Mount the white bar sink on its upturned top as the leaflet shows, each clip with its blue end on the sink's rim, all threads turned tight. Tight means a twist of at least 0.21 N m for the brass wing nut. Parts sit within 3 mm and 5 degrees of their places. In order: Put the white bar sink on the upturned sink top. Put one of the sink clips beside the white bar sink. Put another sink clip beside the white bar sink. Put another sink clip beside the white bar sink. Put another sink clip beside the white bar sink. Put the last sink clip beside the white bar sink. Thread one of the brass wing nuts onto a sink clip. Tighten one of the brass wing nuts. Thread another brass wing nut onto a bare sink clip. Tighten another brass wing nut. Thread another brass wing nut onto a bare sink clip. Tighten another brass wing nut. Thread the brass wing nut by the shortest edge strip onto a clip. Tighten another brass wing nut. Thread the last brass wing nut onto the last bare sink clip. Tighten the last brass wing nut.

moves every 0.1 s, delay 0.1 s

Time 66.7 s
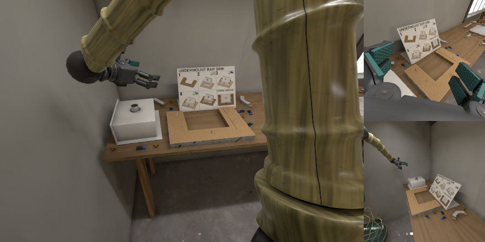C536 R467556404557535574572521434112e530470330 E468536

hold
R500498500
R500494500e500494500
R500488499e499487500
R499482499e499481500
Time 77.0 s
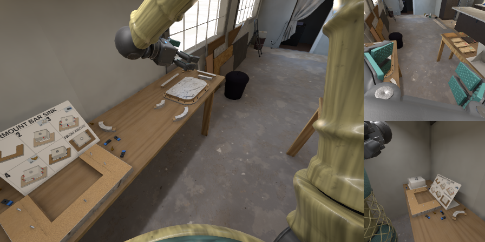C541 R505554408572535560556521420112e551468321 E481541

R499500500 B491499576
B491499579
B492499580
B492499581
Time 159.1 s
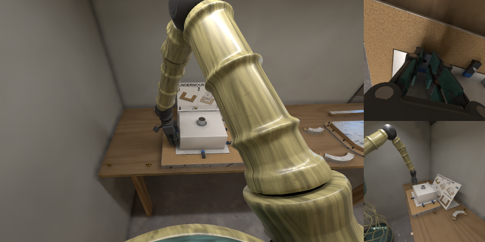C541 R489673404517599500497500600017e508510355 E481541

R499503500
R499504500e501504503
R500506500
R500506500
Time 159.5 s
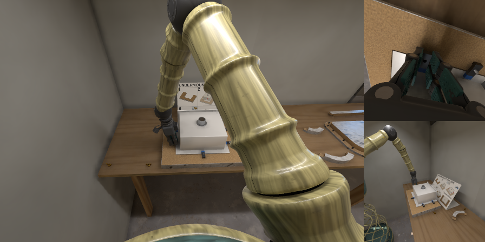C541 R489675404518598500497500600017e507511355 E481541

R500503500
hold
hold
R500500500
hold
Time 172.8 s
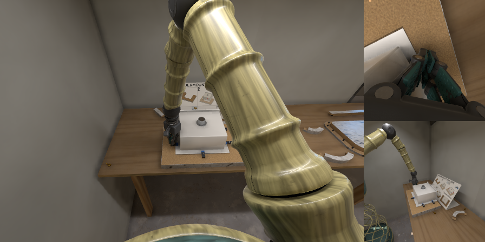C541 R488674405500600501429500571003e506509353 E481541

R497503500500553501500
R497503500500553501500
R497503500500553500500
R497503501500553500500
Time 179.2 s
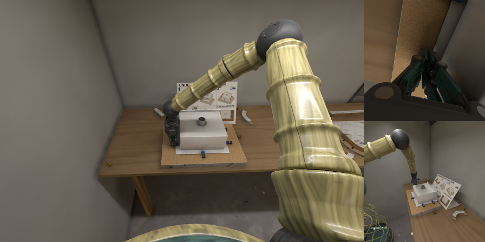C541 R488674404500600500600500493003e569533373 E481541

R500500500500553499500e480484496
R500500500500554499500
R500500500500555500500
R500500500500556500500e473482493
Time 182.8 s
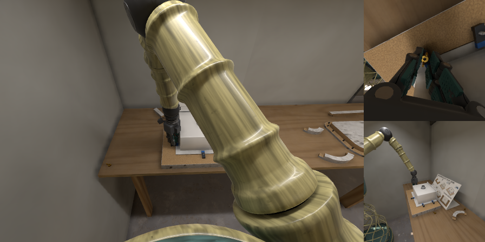C541 R488672404500600500562500579017e488510344 E481541

R501499500500447500500e532492513
R501501500500442500500
R500500500500441500500
R499499500500441500500e534497515
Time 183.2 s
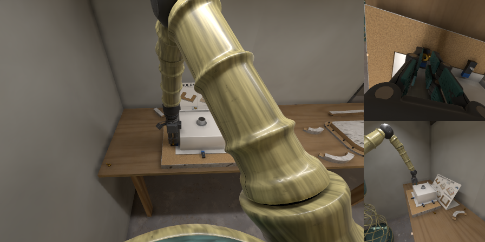C541 R488671404500600500488500599017e499506348 E481541

R499499500500441500500
R500500500500442500500
R500500500500442500500e534502514
R500500499500441500500
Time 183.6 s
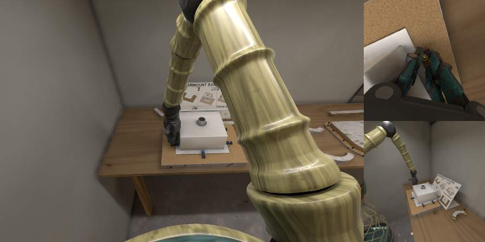C541 R488671404500600500415500552017e513506354 E481541

R500500500500441500500
R500500500500442500500e536508513
R500499500500442500500
R500499500500442500500e539511514
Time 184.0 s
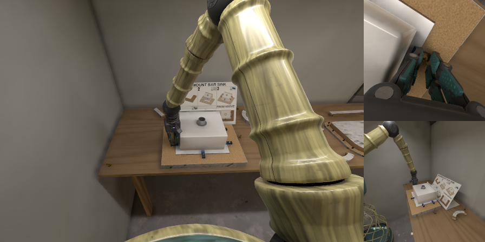C541 R488671404500600500406500466017e529508360 E481541

R500500500500442500500
R500501500500441500500e539517513
R500500499500441500500
R500499499500442500500e536520511
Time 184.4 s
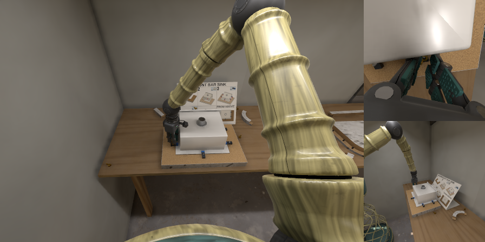C541 R488671404500600500469500405017e546514366 E481541

R500500499500442500500
R500500500500443500500
R500500500500444500500e527520507
R499500500500446500500
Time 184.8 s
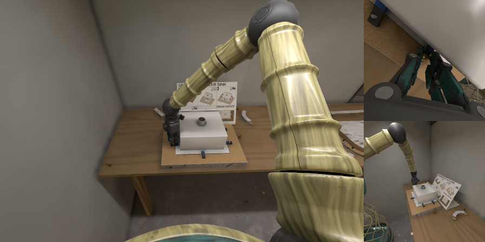C541 R488671404500600499553499415017e560523370 E481541

R500500499500447500500e521518505
R500500499500446500500
R500500499500446500500e518516504
R499500500500448500500
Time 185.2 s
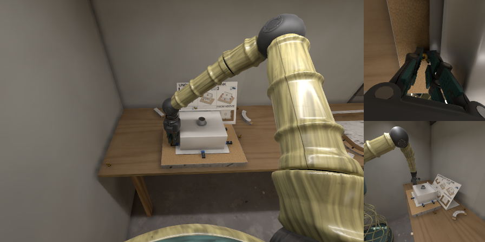C541 R488671404501600500598499481017e570530372 E481541

R499500500500449500500e519520504
R500500499500449500500e519522504
R500500500500449500500e523527504
R500503500500459500500e525534504
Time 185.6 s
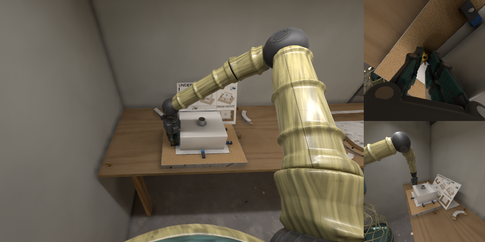C541 R488671404501600500583499556017e577539374 E481541

R500510500500479500500
R500512500
Re500507502
hold
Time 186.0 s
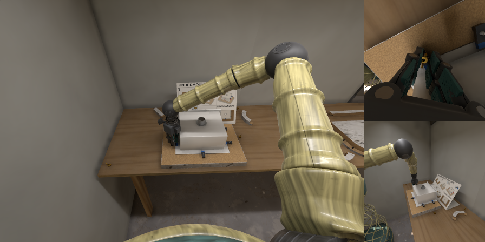C541 R488674404501600500564499577017e583548375 E481541

hold
hold
hold
R499500499500500500483
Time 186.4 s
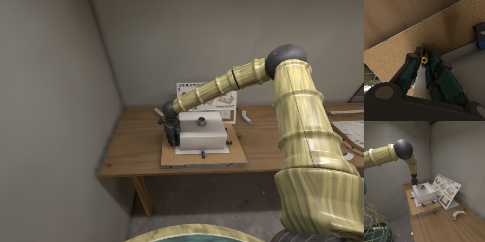C541 R488674404501600500564499577017e583549375 E481541

hold
hold
hold
R500500500500502500500e497497500
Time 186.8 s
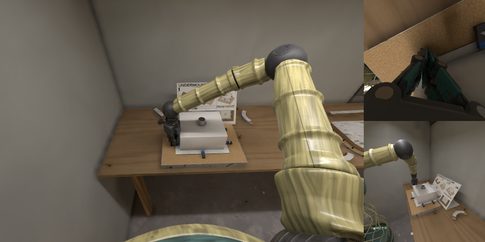C541 R488674404501600500564499577003e583549375 E481541

R499500499500519500500e481476498
R499500500500539500500e475469497
R499500500500549500500
R500500500500552500500
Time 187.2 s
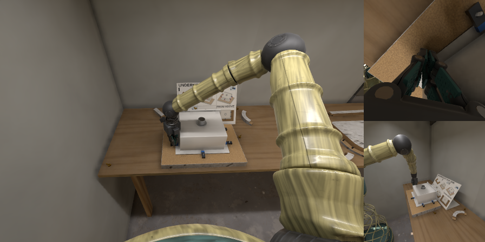C541 R488674404500600500589500546003e578542375 E481541

R500500500500552500500e488487498
R500500500500552500500e489489498
R500500500500553499500
R500500500500554499500e484485497
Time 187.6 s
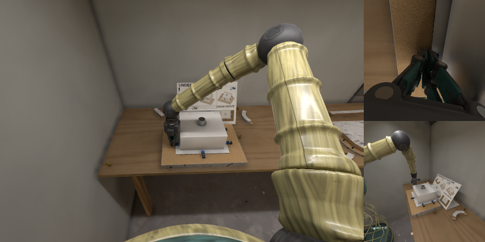C541 R488674404500600500595500469003e572536374 E481541

R500500500500554500500
R500500500500554500500e483485496
R500500500500554500500
R500500500500554500500e477483495
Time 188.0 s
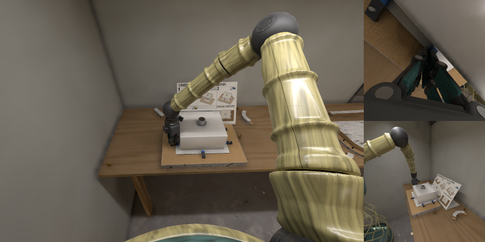C541 R488674404499600500542500409003e565529372 E481541

R500500499500555500500
R500500499500557500500
R500500499500558500500e468482491
R500500499499559499500
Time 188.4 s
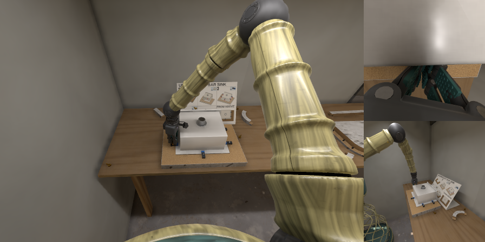C541 R488675404499600500460500408003e553521370 E481541

R500500499499559500500
R500500499500559499500
R500500499500559499500e460486487
R500500499500558499500
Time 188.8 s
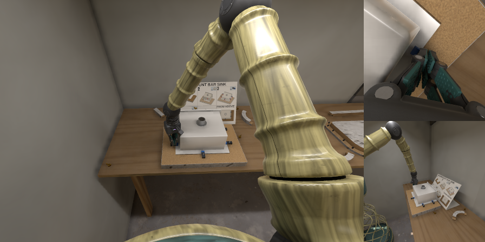C541 R488674404499600501403499474003e538514365 E481541

R500500499499558500500
R500500499499559500500
R500500499500559500500
R500500499500559500500e467496487
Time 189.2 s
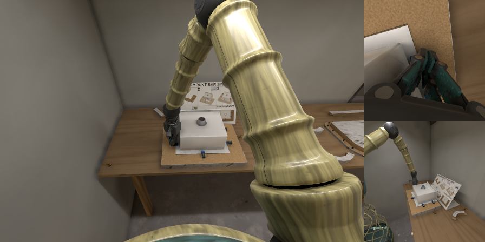C541 R488674404499600500420499560003e522510359 E481541

R500500499500559500500
R500500499500558500500
R499500499500558499500e468501487
R499500499499559499500
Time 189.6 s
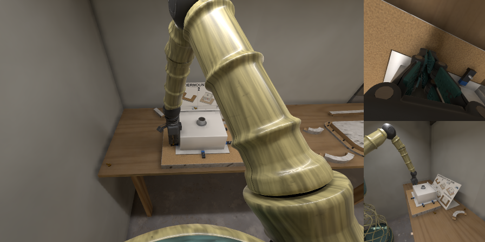C541 R488674404500600501496499600003e508509354 E481541

R500500499500559500500
R500500500500543500500
R499500500500519500500
hold
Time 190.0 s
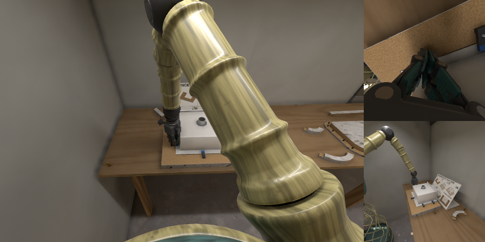C541 R489675404500600500563500577003e497510349 E481541

hold
R500500500500499499511
hold
hold
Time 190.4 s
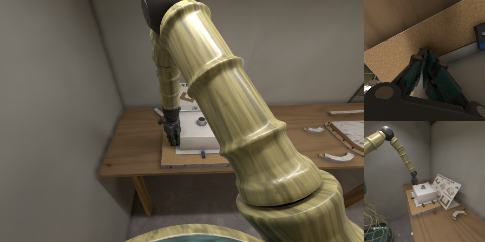C541 R488675404501600500564500577014e495510348 E481541

hold
R500498499
R499493499
R499489500500494500500
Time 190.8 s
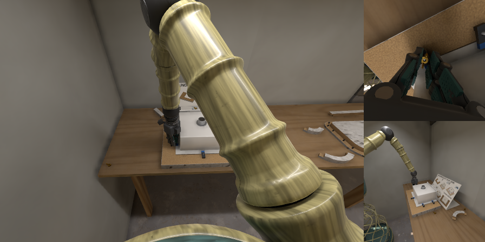C541 R488674404501600500564500577017e495510348 E481541

R500491500500473500500
R501497499500452500500
R501500500500443500500
R500500501500441500500e536498516
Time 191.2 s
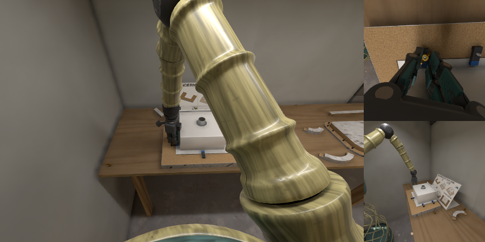C541 R488671404501600500519499598017e500507349 E481541

R499500500500441500500
R500500499500441500500
R500500500500442500500
R500500500500442500500e536505514
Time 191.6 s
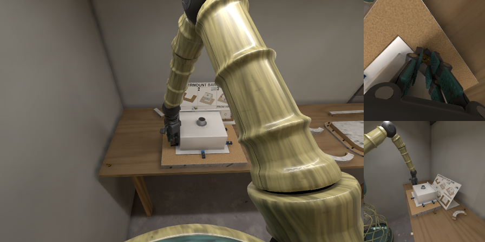C541 R488671404500600501435499576017e515507355 E481541

R500500500500441500500
R500500500500441500500
R500499500500442499500e539511514
R500499500500442499500
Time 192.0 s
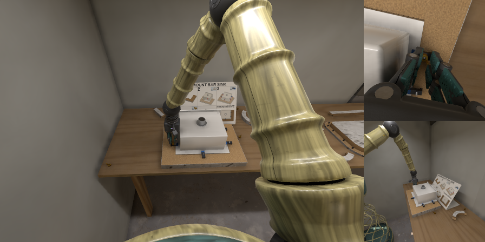C541 R488671404500600501400500496017e530509361 E481541

R500500500500441500500
R500500500500441500500
R500500500500442500500
R499500499500442500500e537521511
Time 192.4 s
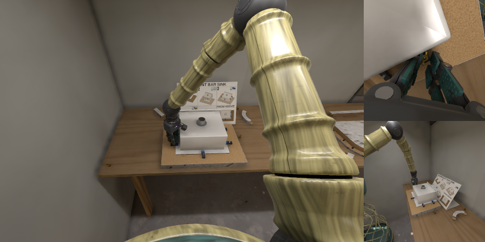C541 R488671404500600500441500419017e547515366 E481541

R500500499500443500500
R501500500500444500500
R500500500500445500500e525520507
R499500500500446499500
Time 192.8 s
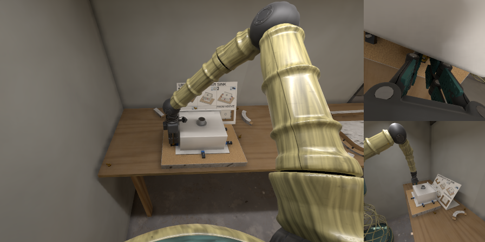C541 R488671404500600500523500403017e561524370 E481541

R500500499500447499500e520518505
R499500499500447500500
R500501499500447500500e517517504
R500500500500448500500e518518504
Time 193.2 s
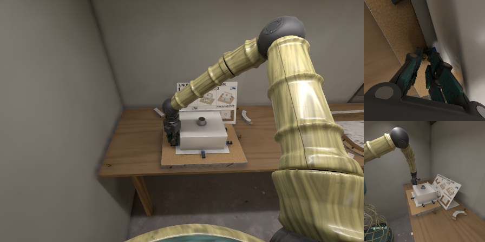C541 R488671404500600500587500450017e570531372 E481541

R499500500500449500500e519521504
R500499500500449500500
R500500499500449500500e510514502
R499500500500449500500
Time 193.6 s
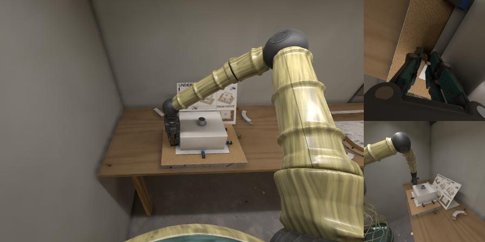C541 R488671404500600500597500526017e578539374 E481541

R499501499500449500500e517525503
R500504500500464500500e517526503
R502511500500485500500e506517503
R500510500
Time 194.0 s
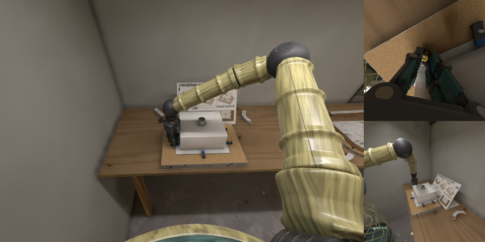C541 R488673404500600500564500576017e583547375 E481541

R498505499
hold
hold
hold
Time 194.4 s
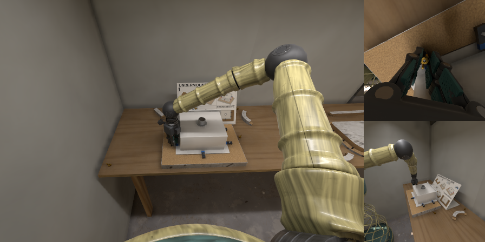C541 R488675404500600500564500577017e584550376 E481541

hold
R499499499500500500483
R500499499
hold
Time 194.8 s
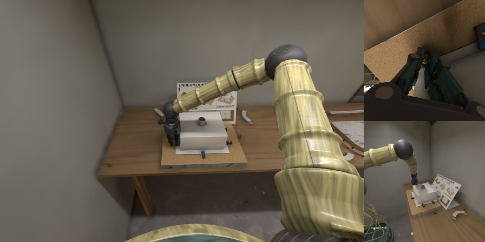C541 R488675404500600500564500577004e584550375 E481541

R500500500
R500500500500506500500
R500500500500526500500e490487499
R499500499500543500500e471465497
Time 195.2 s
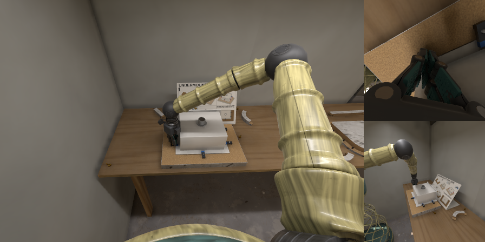C541 R488675404500600500571500571003e583549375 E481541

R500500500500551500500
R500500500500553499500
R500500500500553499500
R500500500500553500500
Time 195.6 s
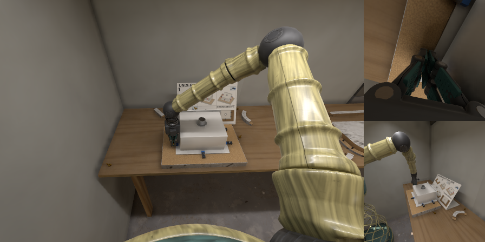C541 R488675404500600500600500502003e574538374 E481541

R500500500500554500500e483485497
R500500500500554500500
R500500500500553500500
R500500500500553500500e479485495
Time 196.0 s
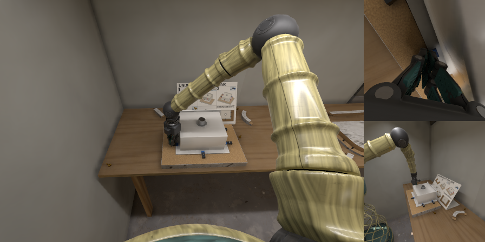C541 R488675404500600500570500429003e566531373 E481541

R500500499499554500500
R500500499499555500500
R500500499500556500500e470482493
R500500499500556500500
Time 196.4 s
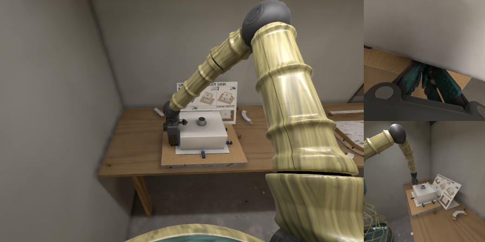C541 R488675404499600500495500400003e556523370 E481541

R500500499500555500500
R500500499500556499500
R500500499500556499500
R500500499499556500500e466489489
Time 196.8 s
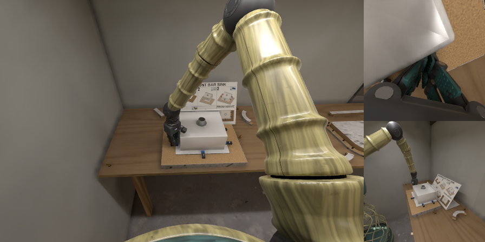C541 R488675404499600501421500438003e541515366 E481541

R500500499499556500500
R500500499500555499500e466493488
R500501499499555499500
R500501499499556500500
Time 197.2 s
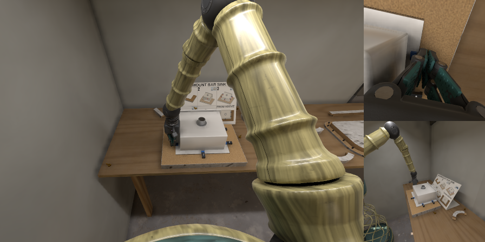C541 R488675404500600501402500518003e526511361 E481541

R500501499500556500500
R500501499500555500500
R500501499500552500500
R500501499500548500500
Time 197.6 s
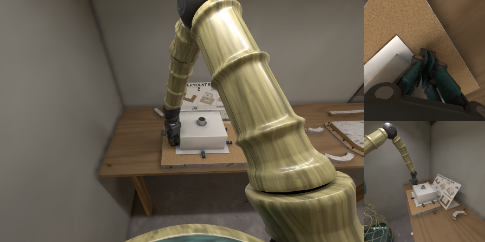C541 R488675404500600501448499586003e513509356 E481541

R500501499500547500500e479501492
R500501499499550500500
R500501499499553500500
R499501499500555500500
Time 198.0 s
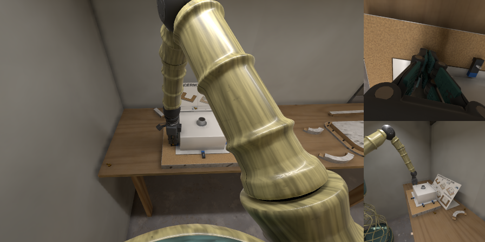C541 R488675404500600500521500598003e502509352 E481541

R499501499500555499500e468506485
R499501499500555499500
R500501499500551500500
R500501499500531500500
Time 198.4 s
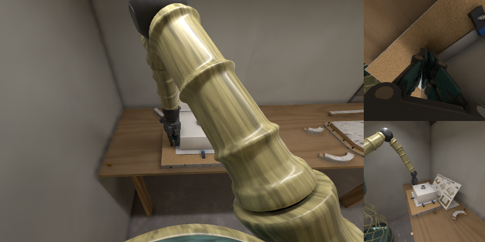C541 R488675404500600500586500551003e489511346 E481541

R500501499500511499500
hold
hold
R500501499499501500511
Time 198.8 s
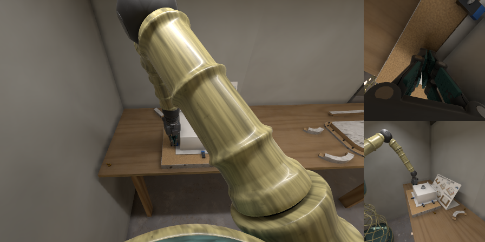C541 R488675404501600500593499536003e484513343 E481541

hold
hold
R499500500500501500500
R499499500
